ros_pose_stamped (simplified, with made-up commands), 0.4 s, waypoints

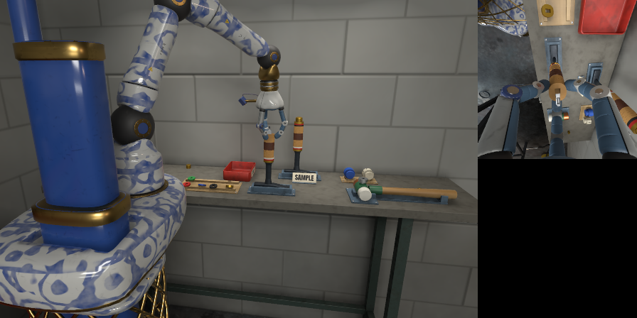R 366 -334 211, 7 -3 -100, 84 -54 7, 28, tips 0 -22 146, 18 11 146, -20 10 146. Base. Camera -684 -406 431, 95 16 -28, 17 -99 -1
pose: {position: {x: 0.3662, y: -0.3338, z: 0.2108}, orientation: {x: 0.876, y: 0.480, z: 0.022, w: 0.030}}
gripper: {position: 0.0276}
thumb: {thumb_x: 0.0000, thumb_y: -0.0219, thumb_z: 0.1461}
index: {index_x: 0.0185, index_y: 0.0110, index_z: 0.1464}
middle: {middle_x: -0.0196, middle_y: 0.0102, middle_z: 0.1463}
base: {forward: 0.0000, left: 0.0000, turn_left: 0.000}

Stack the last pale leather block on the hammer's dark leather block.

pose: {position: {x: 0.3662, y: -0.3338, z: 0.2159}, orientation: {x: 0.876, y: 0.480, z: 0.022, w: 0.030}}
gripper: {position: 0.0337}
thumb: {thumb_x: 0.0000, thumb_y: -0.0246, thumb_z: 0.1462}
index: {index_x: 0.0214, index_y: 0.0131, index_z: 0.1467}
middle: {middle_x: -0.0222, middle_y: 0.0113, middle_z: 0.1464}
base: {forward: -0.0001, left: 0.0000, turn_left: 0.000}
